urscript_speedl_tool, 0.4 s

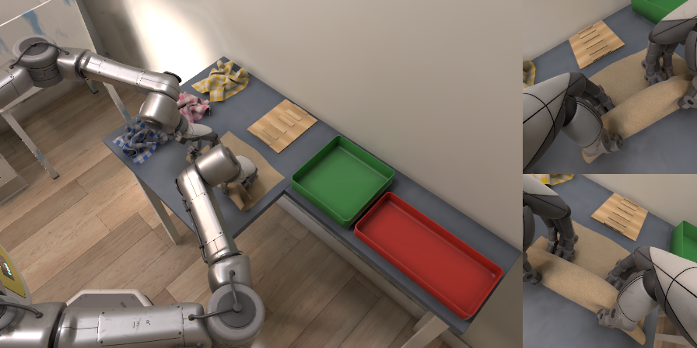R -149 944 610, -30 95 -1, 67 22 71, 40, tips 14 23 134, 24 79 135, 7 80 135, -12 77 131. L -226 944 689, -3 95 -30, -73 -23 -64, 39, tips 14 -24 134, 25 -79 135, 6 -79 135, -11 -79 131. Base. Camera 968, -6 83 56, 100 7 0

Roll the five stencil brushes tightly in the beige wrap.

speedl(in_tool([0.003, 0.007, -0.010, 0.41, 0.00, 0.00]), a=5) # right
rq_move(170) # right
set_thumb([0.001, -0.004, 0.002]) # right
set_index([0.000, 0.000, 0.000]) # right
set_middle([0.000, 0.000, 0.000]) # right
set_ring([0.000, 0.000, 0.000]) # right
speedl(in_tool([0.001, -0.005, -0.013, -0.42, 0.00, 0.01]), a=5) # left
rq_move(164) # left
set_thumb([0.001, 0.010, 0.001]) # left
set_index([0.001, -0.004, 0.001]) # left
set_middle([0.000, 0.000, 0.000]) # left
set_ring([0.000, 0.003, 0.001]) # left
set_base([0.000, 0.000, 0.000])
